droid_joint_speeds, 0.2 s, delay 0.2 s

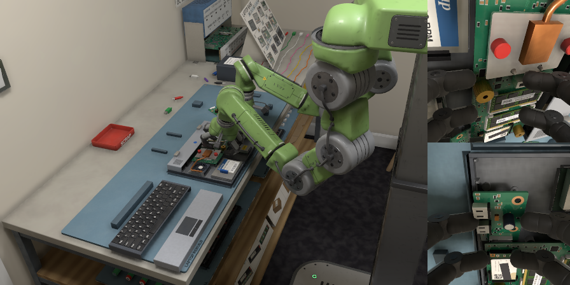R joints -9 -20 51 87 120 147 38, 451 -141 880, 11 0 -99, -2 100 0, 34, tips 19 -24 132, 18 26 131, -18 18 128, -18 -18 128. L joints -25 -11 37 92 148 116 -7, 486 -29 886, 31 -28 -91, 95 12 29, 38, tips 18 27 131, 18 -27 131, -18 -27 131, -18 27 130. Torso joints 714. Base. Camera -37 1088 1726, 36 -75 -55, -91 -40 -6

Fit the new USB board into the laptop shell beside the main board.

[-0.01, 0.00, -0.01, 0.01, 0.00, -0.02, 0.01, 0.85, 0.000, 0.000, 0.000, 0.000, 0.000, 0.000, 0.000, 0.000, 0.000, 0.000, 0.000, 0.000, 0.00, 0.00, 0.00, 0.00, 0.00, 0.00, 0.00, 0.73, 0.000, 0.000, 0.000, 0.000, 0.000, 0.000, 0.000, 0.000, 0.000, 0.000, 0.000, 0.000, 0.000, 0.000, 0.000, 0.00]
